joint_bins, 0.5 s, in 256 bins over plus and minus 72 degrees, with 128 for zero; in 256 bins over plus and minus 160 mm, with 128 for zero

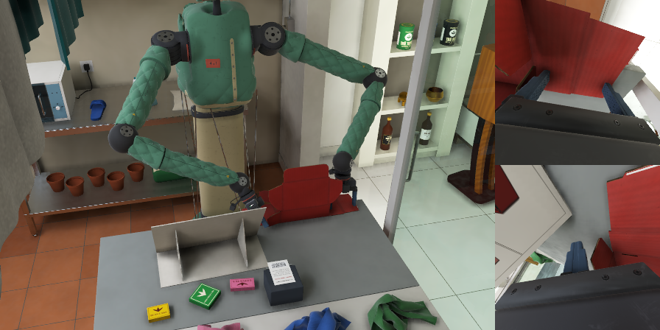R joints 70 27 -113 102 18 -42 29, 726 67 825, 52 42 -75, -86 23 -47, 0. L joints 37 67 -70 107 52 -59 46, 638 444 796, 21 0 -98, 1 100 0, 100. Torso joints 845. Base. Camera 2221 -293 2138, -82 16 -55, 20 98 -2

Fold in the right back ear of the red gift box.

120 131 135 127 138 147 140 0 128 128 128 128 128 128 128 232 128 128 128 128
